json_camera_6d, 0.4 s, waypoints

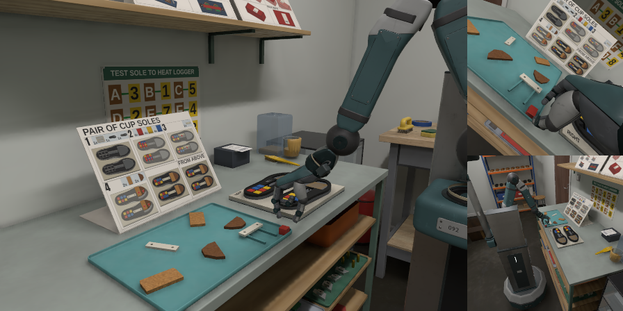R 137 153 882, -6 99 15, -82 -14 56, 17, tips 15 24 124, 15 70 126, 6 44 74. Base. Camera 422, 0 -97 -25
{"arm": {"position": [0.137, 0.153, 0.882], "rotation": [-0.570, 0.090, -0.817, -0.819, -0.138, 0.557], "gripper": 0.017, "thumb": [0.015, 0.024, 0.124], "index": [0.015, 0.070, 0.126], "middle": [0.006, 0.044, 0.074]}, "base": [0.000, 0.000, 0.000]}

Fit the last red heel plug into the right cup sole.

{"arm": {"position": [0.136, 0.153, 0.879], "rotation": [-0.571, 0.081, -0.817, -0.818, -0.142, 0.557], "gripper": 0.017, "thumb": [0.015, 0.024, 0.124], "index": [0.015, 0.069, 0.126], "middle": [0.006, 0.044, 0.074]}, "base": [0.000, 0.000, 0.000]}
